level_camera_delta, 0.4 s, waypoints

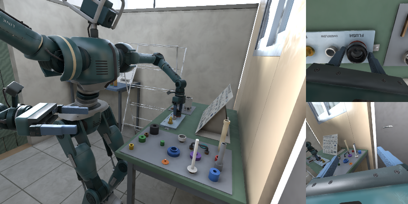R -193 194 394, 99 4 16, 16 0 -99, 110. L 209 418 1065, 1 100 -1, 64 1 76, 65. Base. Camera 458, 2 31 95, 100 -7 0

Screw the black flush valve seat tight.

R500500501 L500500500500419502500 B501500500
